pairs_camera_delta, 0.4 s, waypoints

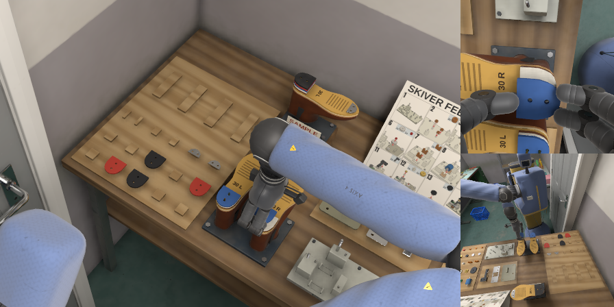R 79 145 1399, -6 56 83, -54 68 -50, 40, tips 0 -32 160, 15 30 160, -15 30 160. Base. Camera 1384, 8 -59 -81

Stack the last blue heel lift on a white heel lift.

position x=+7 y=+5 z=+1 rotation rx=-0.2 ry=+0.2 rz=-0.2 grip=-15 thumb thumb_x=+0 thumb_y=+9 thumb_z=-4 index index_x=+0 index_y=-7 index_z=-2 middle middle_x=+0 middle_y=-7 middle_z=-2 | base forward=+0 left=+0 turn_left=+0.0
